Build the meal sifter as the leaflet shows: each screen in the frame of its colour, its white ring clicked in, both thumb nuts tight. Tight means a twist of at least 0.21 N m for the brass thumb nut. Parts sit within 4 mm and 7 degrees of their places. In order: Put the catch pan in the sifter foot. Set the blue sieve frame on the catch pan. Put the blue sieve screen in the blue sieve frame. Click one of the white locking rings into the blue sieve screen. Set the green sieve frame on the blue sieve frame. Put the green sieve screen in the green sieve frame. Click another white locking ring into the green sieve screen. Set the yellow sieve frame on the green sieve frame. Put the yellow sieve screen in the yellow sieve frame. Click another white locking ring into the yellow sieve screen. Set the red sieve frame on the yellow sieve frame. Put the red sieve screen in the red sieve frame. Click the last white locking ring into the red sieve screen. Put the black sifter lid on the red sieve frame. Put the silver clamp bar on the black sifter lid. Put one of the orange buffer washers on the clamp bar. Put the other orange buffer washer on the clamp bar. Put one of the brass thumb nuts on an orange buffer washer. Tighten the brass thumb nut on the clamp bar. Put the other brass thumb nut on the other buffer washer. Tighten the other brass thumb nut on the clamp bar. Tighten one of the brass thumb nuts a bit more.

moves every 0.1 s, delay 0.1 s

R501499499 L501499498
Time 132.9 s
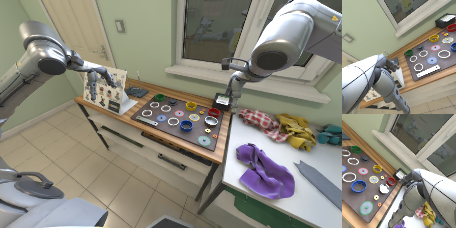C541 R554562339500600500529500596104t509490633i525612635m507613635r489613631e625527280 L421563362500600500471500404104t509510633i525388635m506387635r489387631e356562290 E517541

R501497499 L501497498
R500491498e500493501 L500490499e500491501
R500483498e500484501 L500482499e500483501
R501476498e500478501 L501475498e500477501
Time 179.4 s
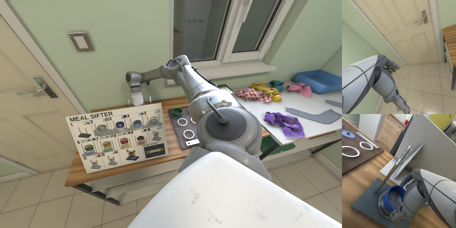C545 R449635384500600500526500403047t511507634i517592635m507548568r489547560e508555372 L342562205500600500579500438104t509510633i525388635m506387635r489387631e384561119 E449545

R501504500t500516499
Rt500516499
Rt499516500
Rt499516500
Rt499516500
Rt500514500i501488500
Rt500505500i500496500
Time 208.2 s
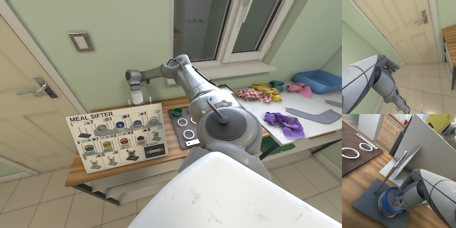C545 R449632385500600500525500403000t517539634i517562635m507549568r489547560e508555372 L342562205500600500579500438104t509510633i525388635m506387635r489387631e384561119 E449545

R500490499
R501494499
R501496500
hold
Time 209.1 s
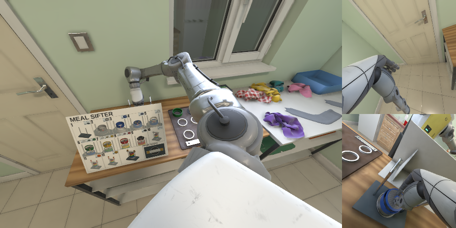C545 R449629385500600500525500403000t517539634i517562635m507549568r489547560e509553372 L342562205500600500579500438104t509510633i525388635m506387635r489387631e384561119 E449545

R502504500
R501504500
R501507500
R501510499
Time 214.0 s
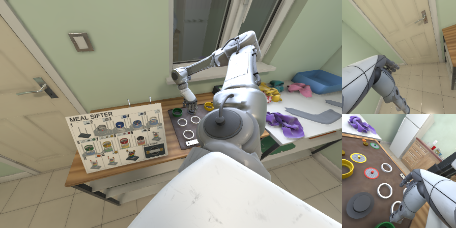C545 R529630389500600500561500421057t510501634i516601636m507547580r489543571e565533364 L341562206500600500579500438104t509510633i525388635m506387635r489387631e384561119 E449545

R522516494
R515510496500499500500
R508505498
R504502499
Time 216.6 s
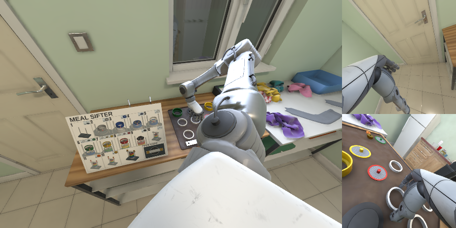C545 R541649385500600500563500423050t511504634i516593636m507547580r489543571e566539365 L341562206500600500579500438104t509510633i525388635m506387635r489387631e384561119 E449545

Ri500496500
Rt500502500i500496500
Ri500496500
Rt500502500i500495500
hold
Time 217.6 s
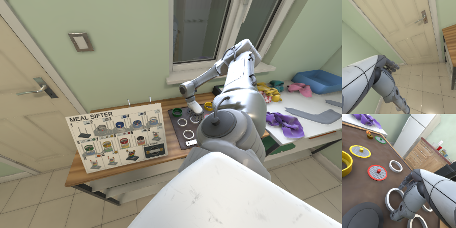C545 R541649385500600500563500423044t511506634i517585635m507547578r489543569e566539365 L341562206500600500579500438104t509510633i525388635m506387635r489387631e384561119 E449545

R501491499t501514500m500500497r500500497
R500484499t501514499m500500497r500500497
R500479499t501513499m500500497r500500497
R500478499t501513499m500500497r500501497
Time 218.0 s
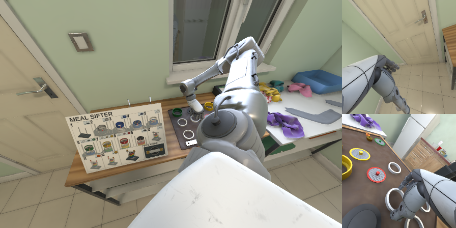C545 R541645385500600500563500423043t511507634i517585636m507547573r489543565e567538364 L341562206500600500579500438104t509510633i525388635m506387635r489387631e384561119 E449545

R501482499t500513500m500500497r500501497
R501489499t501513500i501487498m500500497r500501497
R501495500t501513500m500501497r500501498
R500498500t501513500
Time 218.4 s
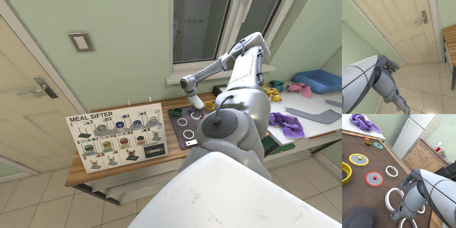C545 R541639385500600500563500423043t511507634i517585635m507547570r489545562e570534362 L341562206500600500579500438104t509510633i525388635m506387635r489387631e384561119 E449545

R500499499t501513500m500501499r500502499
Rt501513500m500501499
Rt501513500
R499498499t501514500
R490491501t501514500
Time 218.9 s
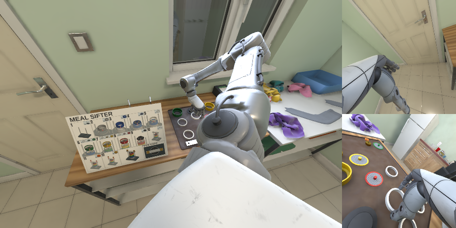C545 R541638385500600500563500423044t511506634i517585635m507548568r489547560e570534362 L341562206500600500579500438104t509510633i525388635m506387635r489387631e384561119 E449545

R479482504500502500500t501514500e491498504
R467474506500503500500t501514500e484496507
R460469507500504500500t501514500i500488499
R457466508500504500500t501513500
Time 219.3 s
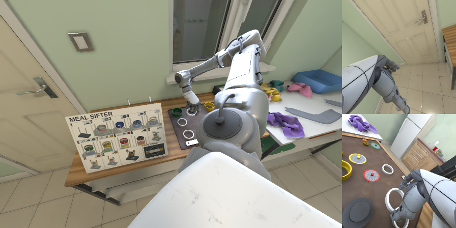C545 R530630387500600500561500421044t511506634i517585635m507549568r489547560e567532363 L341562206500600500579500438104t509510633i525388635m506387635r489387631e384560119 E449545

R457466507500504500500
R457466508500504500500
R457466508500504500500
R457467508500504500500t501513500
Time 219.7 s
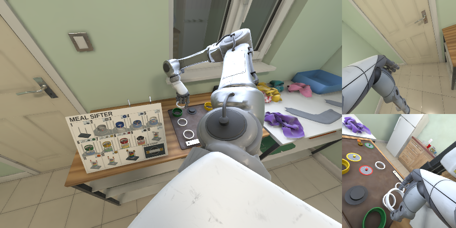C545 R512616390500600500556500417044t511507634i516585636m507549568r489547560e559532367 L341562206500600500579500438104t509510633i525388635m506387635r489387631e384560119 E449545

R457467507500504500500t501513500
R457467507500504500500t501513500
R456466508501504500500t501513500
R457466508501504500500t501513500
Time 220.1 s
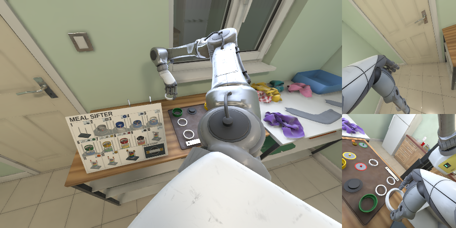C545 R493602394500600499551499414044t511507634i516585636m507549568r489547560e547531370 L342562206500600500579500438104t509510633i525388635m506387635r489387631e384560119 E449545

R457467506500504500500t501513500
R455471502500505500500t501513500e458496503
R452476497501507500500t501513500
R451485489501509500500t500513500
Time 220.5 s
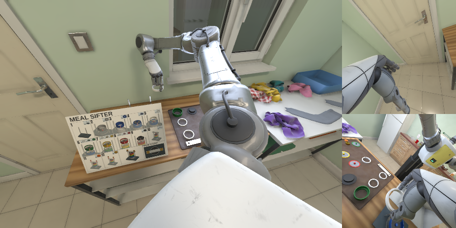C545 R474589396500600499545499411044t511507634i516585636m507549568r489547560e531530372 L342562205500600500579500438104t509510633i525388635m506387635r489387631e384560119 E449545

R452496481501510501500t500513500
R457511476500511501500t500513500
R464525475500511501500t500513500
R476539482500508501500t500513500
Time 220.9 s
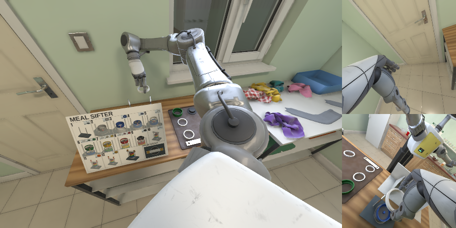C545 R455589388501600500531500405044t511507634i516585636m507549568r489547560e517532372 L342562205500600500579500438104t509510633i525388635m506387635r489387631e384561119 E449545

R487549489500505501500t500513500
R496554495t500513500
R500555498t500513499i502487498
R502550499t500513499e493523501
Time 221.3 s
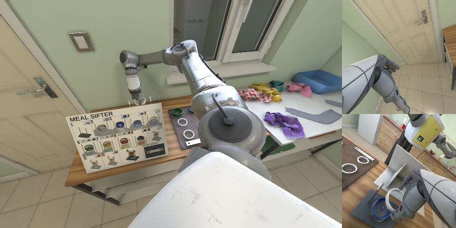C545 R449610384501600500525500403044t511507634i516585636m507549568r489547560e513541373 L342562205500600500579500438104t509510633i525388635m506387635r489387631e384561119 E449545

R502542499t500513500
R501531499t500513500
R501522499t500514500i501488499
R502513500t500514500
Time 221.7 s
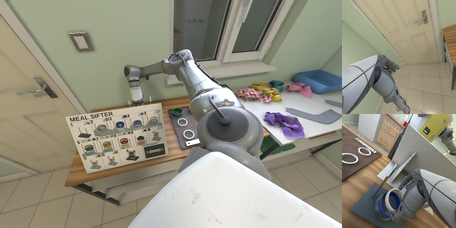C545 R449627384500600500525499403044t511506634i517585635m507549568r489547560e510550373 L342562205500600500579500438104t509510633i525388635m506387635r489387631e384561119 E449545

R501506499t500514500
R501501499t500513500
Rt500513500
Rt500513500
Rt500513500
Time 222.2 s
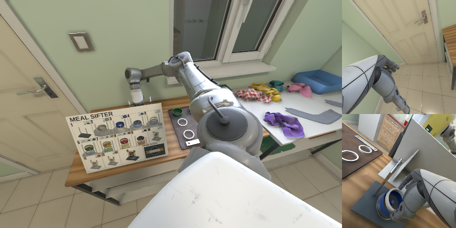C545 R449629384500600500525500403044t511507634i517585636m507549568r489547560e510552373 L342562205500600500579500438104t509510633i525388635m506387635r489387631e384561119 E449545

Rt500513500
Rt500513500
Rt500513499
Rt500513499
Rt500513500
Rt500513500
R501502500t500513500
R501504500t500513500
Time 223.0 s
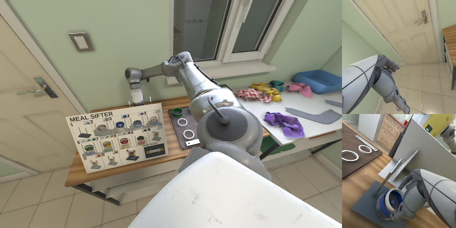C545 R449629384500600500525500403044t511507634i517585636m507549568r489547560e510552373 L342562205500600500579500438104t509510633i525388635m506387635r489387631e384561119 E449545

R501505499t500513500
R501503499t500513500
R501502499t500513500
R501502500t500510500i500490499
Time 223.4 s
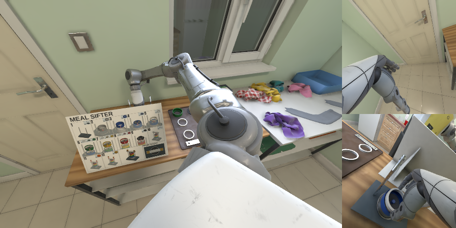C545 R449631384500600500525500403044t511507634i517585636m507549568r489547560e510553372 L342562205500600500579500438104t509510633i525388635m506387635r489387631e384561119 E449545

Rt500504500i500496500
Rt500499500i500501500
hold
Rt500499500i500501500
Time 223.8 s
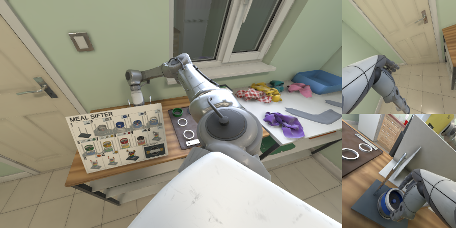C545 R449632384500600500525500403046t511506634i517587636m507549568r489547560e509554372 L342562205500600500579500438104t509510633i525388635m506387635r489387631e384561119 E449545

Rt500499500
Rt499498500i500502500
Ri500502500
Ri501503500m500500501r500499501
Ri500505500m500499506r500498505
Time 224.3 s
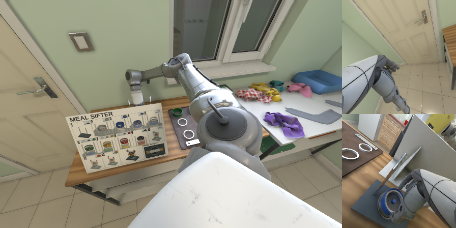C545 R449632384500600500525500403050t511503634i517589636m507549568r489547560e509554372 L342562205500600500579500438104t509510633i525388635m506387635r489387631e384561119 E449545

Ri500506500r500499506
R501497499t500501500m500500506r500499506
R501495499t500500499i499499500m500500508r500499507
R500495501t501503500i500494500
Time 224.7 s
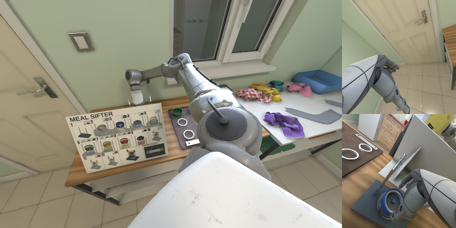C545 R449631384500600500525500403052t511503634i517595636m507548574r489545567e510554372 L342562205500600500579500438104t509510633i525388635m506387635r489387631e384561119 E449545

R500497503t501506500i500490500r500499503
R500499503t502509501i500496500
Rt502511500i500496499
Rt500502500i500497500
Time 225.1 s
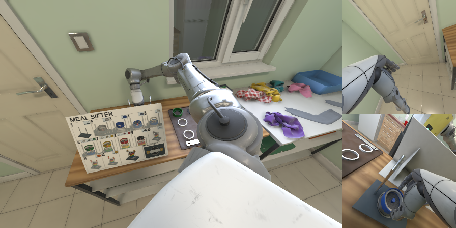C545 R449631385500600500525500403041t512510634i516587636m507547580r489544571e509553372 L342562205500600500579500438104t509510633i525388635m506387635r489387631e384561119 E449545

Rt500504499i501491499m500500498r500500498
Rt500499500i500498500m500499500r500500501
Rt501503500i500497500r500500501
Rt501506500i499497500m500500501r500500501
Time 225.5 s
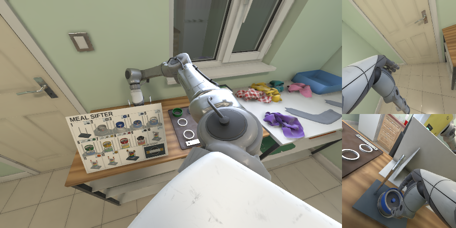C545 R449631385500600500525500403034t513514634i517581635m507547579r489543571e509553372 L342562205500600500579500438104t509510633i525388635m506387635r489387631e384561119 E449545

Rt501509500
Rt500502500i500497500
Ri500500501
Rt500501500i500499500
Rt501504500
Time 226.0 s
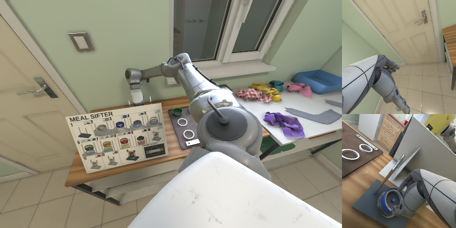C545 R449631385500600500525500403028t513519634i516579636m507547580r489544571e509553372 L342562205500600500579500438104t509510633i525388635m506387635r489387631e384561119 E449545

Rt500501500
Rt500504499i500495499m500500499r500500499
Rt500501500i500501500m500500501r499500500
Ri500499500m500500501r499500500
R501503499t500505500i500496500m500500499r500500499
R501507499t500510498i501490498m500500496r501500497
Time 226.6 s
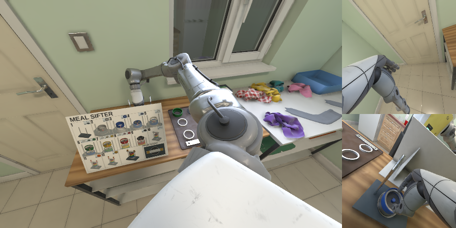C545 R449631385500600500525500403023t514523634i516577635m507547580r489544571e509553372 L342562205500600500579500438104t509510633i525388635m506387635r489387631e384561119 E449545

R501508500t500500501i500502500m499500500r501500500
R501506500t499497501m500500502
R501504499r500500502
R501502499m500500501
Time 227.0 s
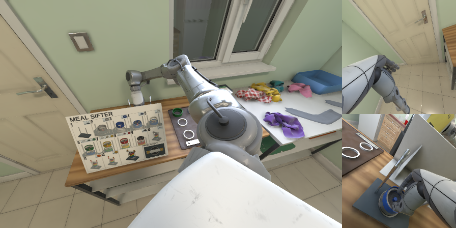C545 R449634385500600500525500403019t515526634i517575635m507547579r490543570e508555372 L342562205500600500579500438104t509510633i525388635m506387635r489387631e384561119 E449545

Rt499497500i499503501
hold
Rt499496500i499503501
Rt499495500
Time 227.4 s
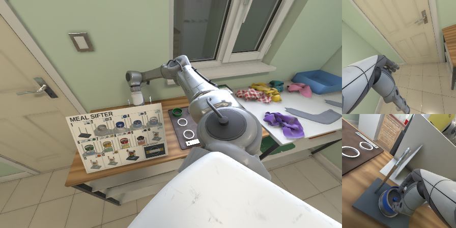C545 R449634385500600500525500403019t515526634i517576635m507547580r490544571e508556372 L342562205500600500579500438104t509510633i525388635m506387635r489387631e384561119 E449545

Rt500498500i500501500
Rt500502501i499497500
R502499500t500503500i500496499m500500499
R502496500t500508499i501491498m500500497r500500497
R501491500t501513497i502487497m500500496
R501484499t500511498r500500497
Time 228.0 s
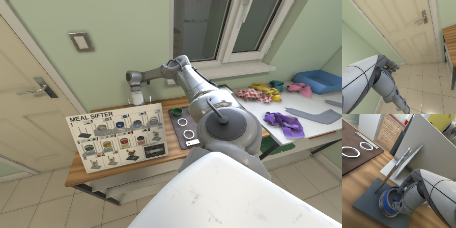C545 R449634385500600500525500403014t515529634i517572634m507547579r490544571e508555372 L342562205500600500579500438104t509510633i525388635m506387635r489387631e384561119 E449545

R501477499t499492501i499508502m500500502r500500503
R501465499t497485502i498516503
R501453500t497482502i498518502
R501446500t498486500i500514500m500500502
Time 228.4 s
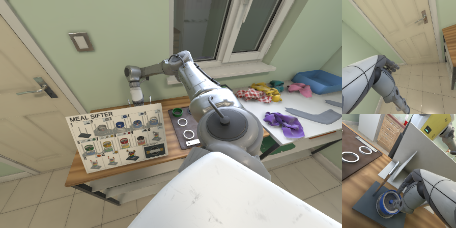C545 R449624385500600500525500403014t515530634i517572635m507547579r490543571e510550373 L342562205500600500579500438104t509510633i525388635m506387635r489387631e384561119 E449545

R502446500t498488500i500512500
R506447500500499500500t498488500i500511500
R513449502500497499500t498488500i500511500
R525456506499494499500t498489500i500511500e512476498
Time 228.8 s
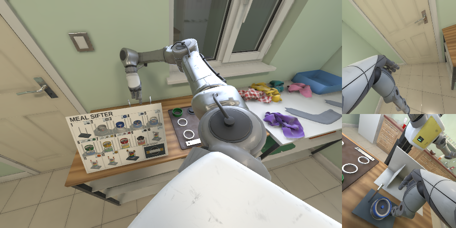C545 R449602385499600501526501403039t512513634i516589636m507547580r490544572e514539373 L342562205500600500579500438104t509510633i525388635m506387635r489387631e384561119 E449545

R536465510499491500500t498489500i500511500
R545481512499488500500t499492500i500508500
R549496513500485499500
R546512513500483499500
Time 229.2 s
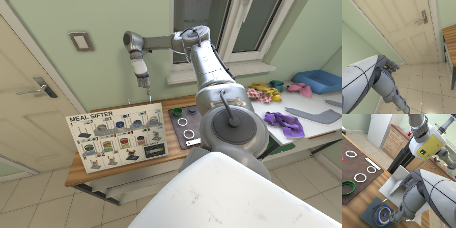C545 R463587389499600500537500407059t510499634i516603636m507547580r490544572e524530372 L342562205500600500579500438104t509510633i525388635m506387635r489387631e384560119 E449545

R541524511500482499500
R535533509500482499500
R530537508500482499500
R529540507500481499500
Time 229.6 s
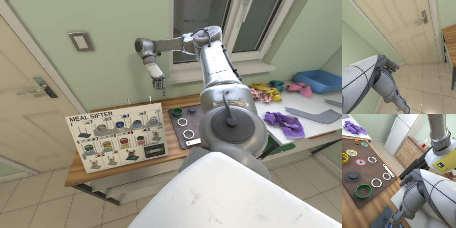C545 R480595394499600500560501420061t510498634i516604635m507547580r490544572e533530372 L342562205500600500579500438104t509510633i525388635m506387635r489387631e384560119 E449545

R529540506500481499500
R529539506500482500500
R528539507501482500500
R528539507501482500500e507508500
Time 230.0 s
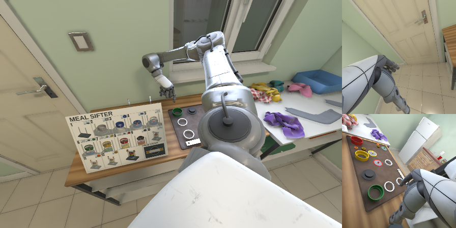C545 R492613397500600499579500439061t510498634i516604635m507547580r490544572e538535372 L342562205500600500579500438104t509510633i525388635m506387635r489387631e384560119 E449545

R527538507500482500500e505507500
R525534506500484500500
R522530505501486500500
R517523504501489500500
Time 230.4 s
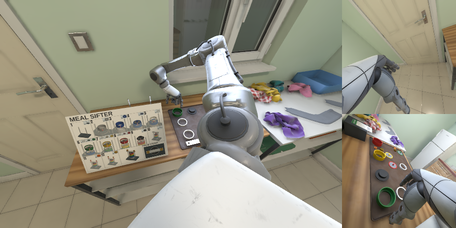C545 R503629400500600499592500461061t510498634i516604635m507547580r490544572e541538372 L342562205500600500579500438104t509510633i525388635m506387635r489387631e384560119 E449545

R513516502501492500500
R508509501501495500500
R504504500
hold
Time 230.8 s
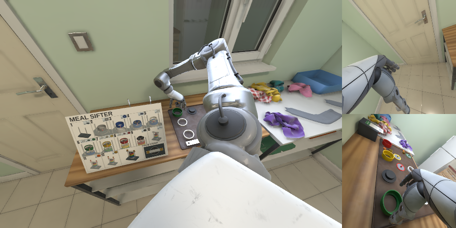C545 R508637402500600500596500473061t510498634i516604635m507547580r490544572e543540372 L342562205500600500579500438104t509510633i525388635m506387635r489387631e384560119 E449545

R501499499500500500500
R501499499
hold
R500500500
R500508499
R499517497
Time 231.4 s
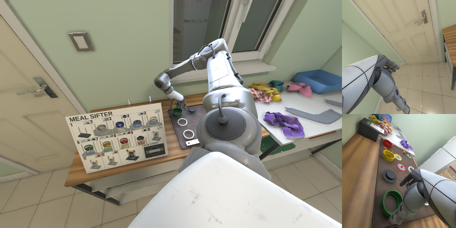C545 R509638402500600500597500474061t510498634i516604635m507547580r490544572e543541372 L342562206500600500579500438104t509510633i525388635m506387635r489387631e384560119 E449545

R499518498
R500515499
R501510499
R501506499
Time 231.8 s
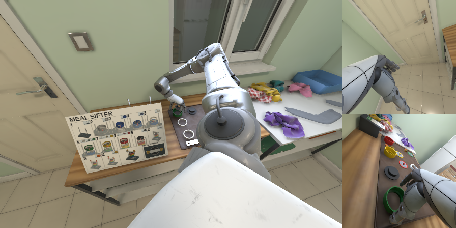C545 R508645402500600500596500474061t510498634i516604635m507547580r490544572e541545373 L342562206500600500579500438104t509510633i525388635m506387635r489387631e384560119 E449545

hold
R500500499
Ri500499500
Rt501504500i500495500
L501499499
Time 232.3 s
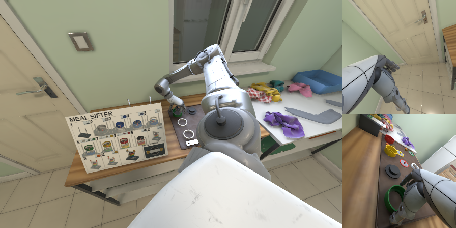C545 R508647402500600500596500474061t510498634i516604635m507547580r490544572e540546373 L342562206500600500579500438104t509510633i525388635m506387635r489387631e384560119 E449545

Ri500496500
Rt501504500i500496500
Ri500495500
Rt501504500
Rt501504500i500495500
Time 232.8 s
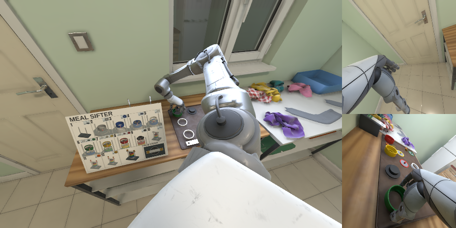C545 R508647402500600500597500474051t511504634i516595636m507547580r490544572e540546373 L342562206500600500579500438104t509510633i525388635m506387635r489387631e384560119 E449545

Rt501504500i500495500
Rt500502500i500497500
Rt500508500i500492500m500500498r500500498
Rt501514500i501487500m500500496r500500497
Rt500515500i501486500r500500497
R501496499t501516499i501485499m500500496r500500497
R501492499t501516499m500500497r500500497
